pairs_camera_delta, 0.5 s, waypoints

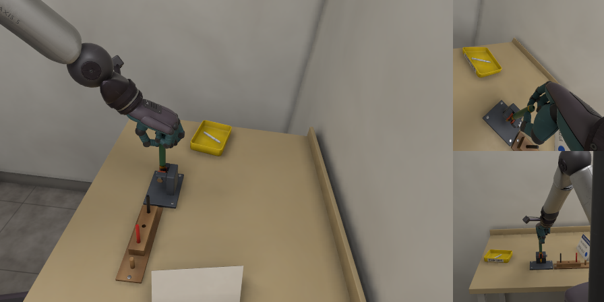R -146 -7 710, -6 78 63, 98 -6 17, 4, tips 18 33 106, 18 58 108, 6 45 63, -10 43 56, -22 42 51. Camera 582, 12 -78 -61

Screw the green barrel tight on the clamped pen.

position x=-2 y=+1 z=-2 rotation rx=-5.7 ry=+35.1 rz=+27.2 grip=-4 thumb thumb_x=+1 thumb_y=+13 thumb_z=-7 index index_x=+3 index_y=-14 index_z=-8 middle middle_x=+0 middle_y=+0 middle_z=+0 ring ring_x=+0 ring_y=+0 ring_z=+0 little little_x=+0 little_y=+0 little_z=+0
